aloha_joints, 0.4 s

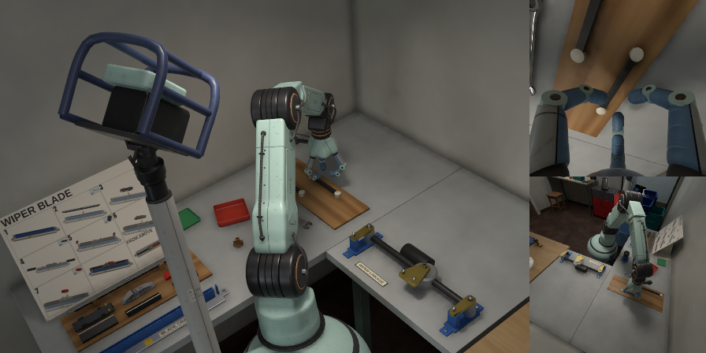R joints 40 26 90 9 54 34, 400 -337 56, 1 0 -100, 21 -98 0, 32, tips 0 -24 132, 21 12 133, -21 12 132. Torso joints 148. Base. Camera -1026 301 1227, 77 -24 -59, -39 -91 -13
[0.693, 0.461, 1.575, 0.159, 0.951, 0.589, 0.23, 0.000, -0.024, 0.132, 0.021, 0.012, 0.133, -0.021, 0.012, 0.132, 0.148, 0.000, 0.000, 0.000]

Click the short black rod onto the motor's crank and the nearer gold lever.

[0.689, 0.483, 1.574, 0.160, 0.930, 0.588, 0.23, 0.000, -0.024, 0.132, 0.022, 0.011, 0.132, -0.021, 0.012, 0.132, 0.148, 0.000, 0.000, 0.000]
